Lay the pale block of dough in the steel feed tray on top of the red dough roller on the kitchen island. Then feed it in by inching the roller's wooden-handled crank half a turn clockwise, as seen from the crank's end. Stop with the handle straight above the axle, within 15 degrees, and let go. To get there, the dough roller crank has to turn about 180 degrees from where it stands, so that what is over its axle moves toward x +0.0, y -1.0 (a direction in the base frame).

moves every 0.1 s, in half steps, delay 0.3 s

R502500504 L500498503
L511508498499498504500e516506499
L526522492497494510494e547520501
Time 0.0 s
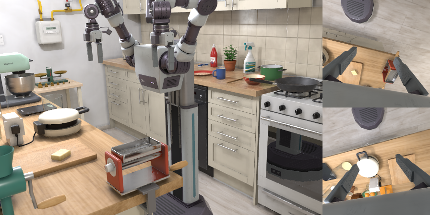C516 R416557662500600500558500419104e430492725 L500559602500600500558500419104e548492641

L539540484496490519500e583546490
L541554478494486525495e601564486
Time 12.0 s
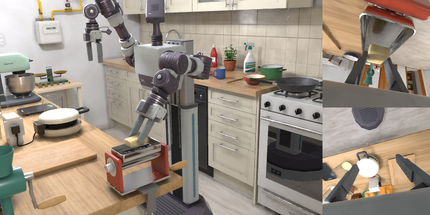C516 R416557662500600500558500419104e430492725 L472609514450579464558500419044e537558593

L499510504
L501504506
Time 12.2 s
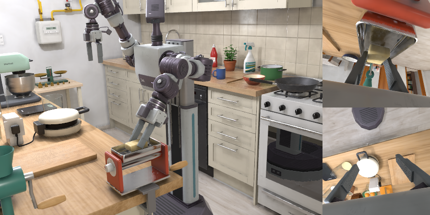C516 R416557662500600500558500419104e430492725 L472613514450579464559500419044e538560593

L502502504500500500510
L502500504
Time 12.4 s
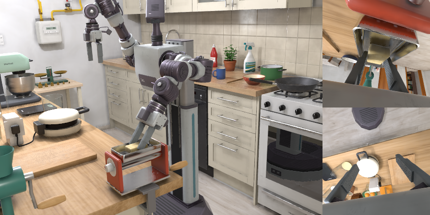C516 R416557662500600500558500419104e430492725 L472614514450579464558500419044e538560593

hold
hold
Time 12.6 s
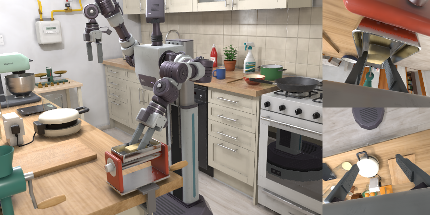C516 R416557662500600500558500419104e430492725 L472615514450579464558500419044e539561593

hold
hold
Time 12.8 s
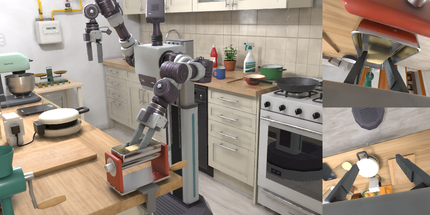C516 R416557662500600500558500419104e430492725 L472616514450579464558500419053e539561593

hold
L504478505
L507458508
L512438514
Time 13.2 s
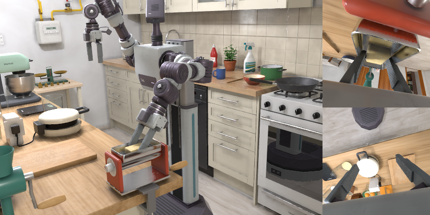C516 R416557662500600500558500419104e430492725 L472616514450579464558500419054e539561593

L523432520
L543436532498500503500
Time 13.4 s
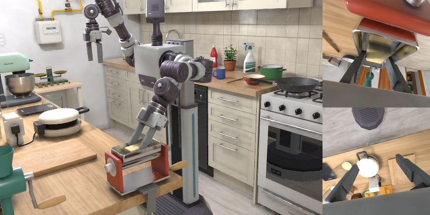C516 R416557662500600500558500419104e430492725 L472612514450579464558500419054e539560593

L560450543495500506500
L580472553492500511500
